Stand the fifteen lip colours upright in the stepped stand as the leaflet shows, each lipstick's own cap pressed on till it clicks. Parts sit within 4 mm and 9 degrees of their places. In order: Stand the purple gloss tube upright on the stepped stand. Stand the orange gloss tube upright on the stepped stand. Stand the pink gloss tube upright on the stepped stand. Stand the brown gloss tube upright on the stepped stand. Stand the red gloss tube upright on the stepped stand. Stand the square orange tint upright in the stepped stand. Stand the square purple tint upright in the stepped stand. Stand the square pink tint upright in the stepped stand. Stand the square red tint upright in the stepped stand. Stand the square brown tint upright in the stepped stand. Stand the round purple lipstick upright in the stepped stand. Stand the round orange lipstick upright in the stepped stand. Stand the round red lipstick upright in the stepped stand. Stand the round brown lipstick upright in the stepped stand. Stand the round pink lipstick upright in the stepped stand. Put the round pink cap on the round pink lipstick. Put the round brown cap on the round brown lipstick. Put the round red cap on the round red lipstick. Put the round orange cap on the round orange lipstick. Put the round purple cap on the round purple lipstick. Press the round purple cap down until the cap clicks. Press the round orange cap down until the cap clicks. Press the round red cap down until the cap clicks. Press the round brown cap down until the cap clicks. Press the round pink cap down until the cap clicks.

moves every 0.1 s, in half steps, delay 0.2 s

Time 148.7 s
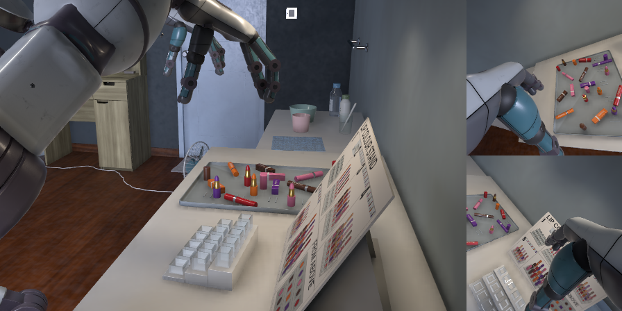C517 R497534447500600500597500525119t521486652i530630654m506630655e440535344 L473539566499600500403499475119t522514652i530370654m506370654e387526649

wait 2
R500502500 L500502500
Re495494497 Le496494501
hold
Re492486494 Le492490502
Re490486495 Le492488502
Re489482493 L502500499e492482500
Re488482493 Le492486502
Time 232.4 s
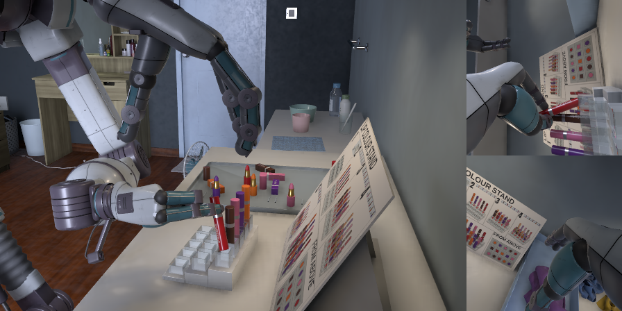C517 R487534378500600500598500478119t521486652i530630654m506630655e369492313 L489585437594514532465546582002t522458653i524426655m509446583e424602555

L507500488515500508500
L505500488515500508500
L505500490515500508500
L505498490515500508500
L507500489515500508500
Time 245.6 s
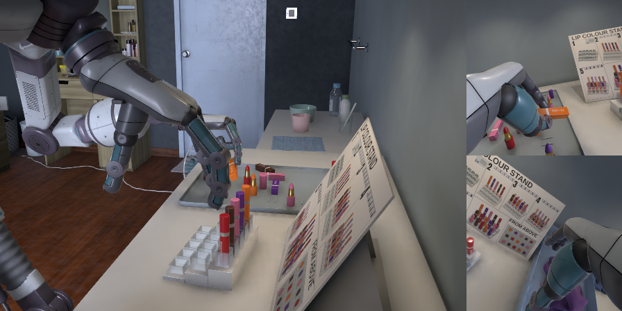C517 R478554387500600500598500478119t521486652i530630654m506630655e368497313 L498591521541579455414550511003t522458653i524425654m509444579e356589602

L488486412530534460500
L483488409530534460500
L479488410530532460500
L475490409530532460500
L467490412530532460500
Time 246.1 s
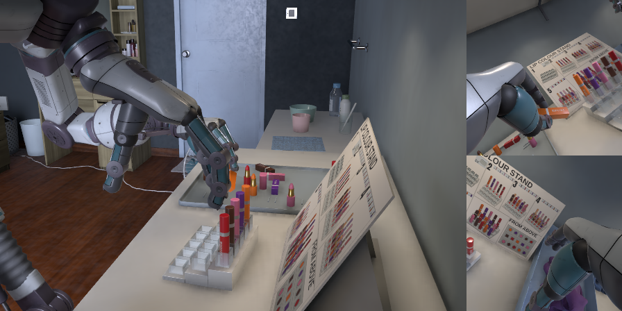C517 R478554387500600500598500478119t521486652i530630654m506630655e368497313 L496587499557573463445568549003t522458653i524425654m509444579e369587608

L465490417531532457500
L460492420531532457500
L456492423532532459500
L452494429532532461500
L450496431532532461500
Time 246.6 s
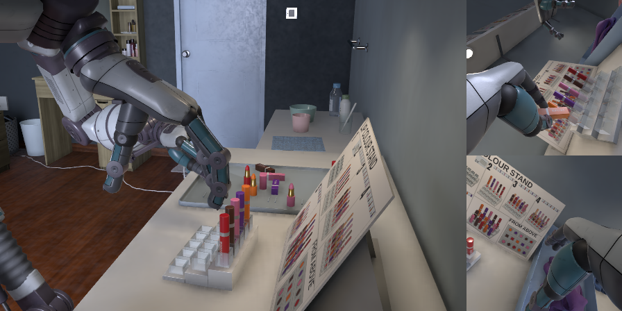C517 R478554387500600500598500478119t521486652i530630654m506630655e368497313 L487584477572559465488562578003t522458653i524425654m509444579e385585611

L451502435532532459500
L456506438532532459500
L485518444526526469500
L524534453518518482500
L544538466508510491500
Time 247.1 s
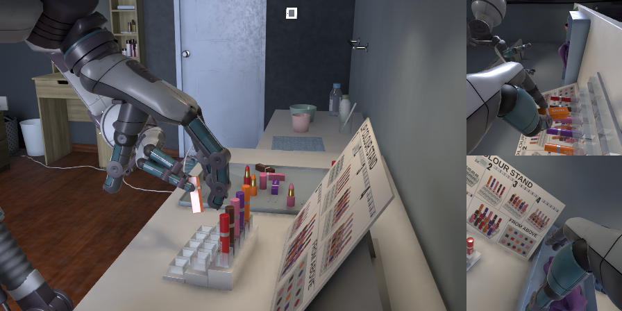C517 R478554387500600500598500478119t521486652i530630654m506630655e368497313 L478585461581543460526535590003t522458653i524425654m509444579e406580613

L542530479
L526516490
Lt502489497i501511497
L502502499t502494498i500507498
Lt502495499i500505499
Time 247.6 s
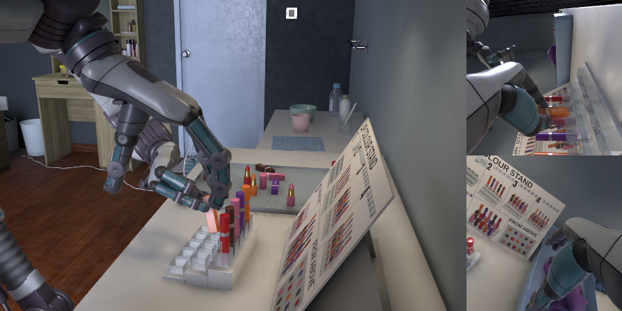C517 R478554387500600500598500478119t521486652i530630654m506630655e368497313 L486591456581541458531531590003t522458653i524425655m509444579e415579609

hold
Lm500500501
Li501506498
L498504501502502499500
L498510501
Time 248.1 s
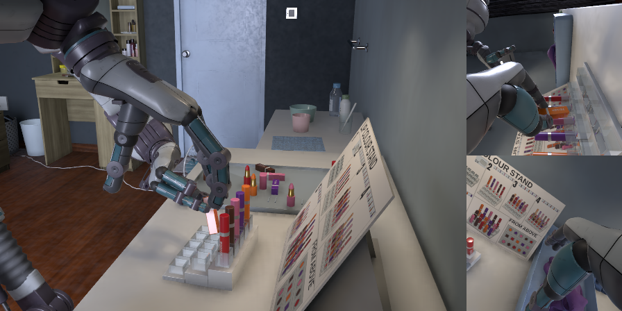C517 R478554387500600500598500478119t521486652i530630654m506630655e368497313 L486591456581541458531531590004t523459653i524424655m509444579e416579609

L501512502502502499500
L499508502502502499500
L496502507
L495502510
L495504510
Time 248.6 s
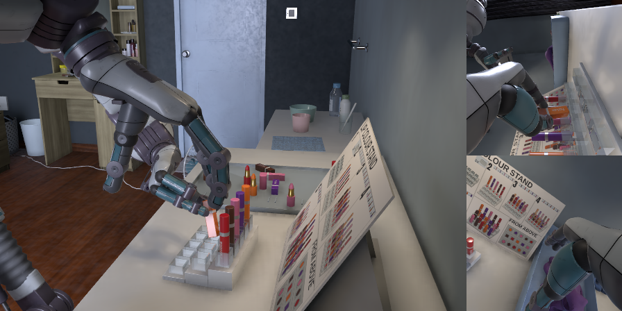C517 R478554387500600500598500478119t521486652i530630654m506630655e368497313 L485593456580541457533529590004t523459653i524425655m509444580e417578611

L497502505502500501500
L499502498507500504500
L504502493512500507500t500494498i501506498
L507500489517500509500
L507498489520500511500
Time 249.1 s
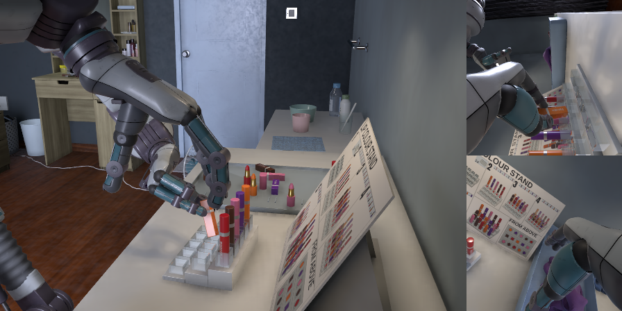C517 R478554387500600500598500478119t521486652i530630654m506630655e368497313 L485594457579545459532526591004t523459653i524425654m509444580e420576612

L507498488520500511500t500492498i501509498
L505500488518500511500t500490498i501510498m500500499
L507500488516500510500t500489497i502511497
L505502490516502510500t500490497i502510497
L505502490515502508500t500492498i501508497
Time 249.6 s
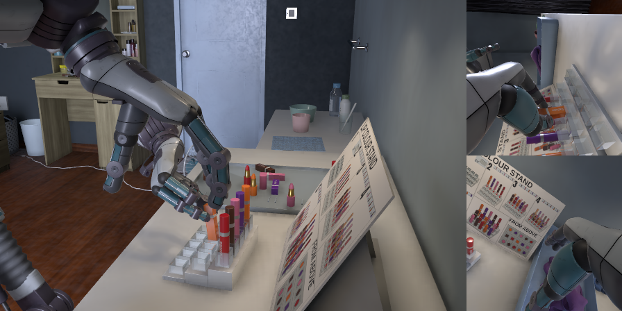C517 R478554387500600500598500478119t521486652i530630654m506630655e368497313 L486594455575558468531513594003t523458653i524425655m509444579e434571607

L505502490513500509500t500491497i501510497
L505504490512500507500t500494498i501507498m500500499
L504506493510500505500t500495499i501505499m499500500
L503510495506500505500
L501512498503500503500m500500501
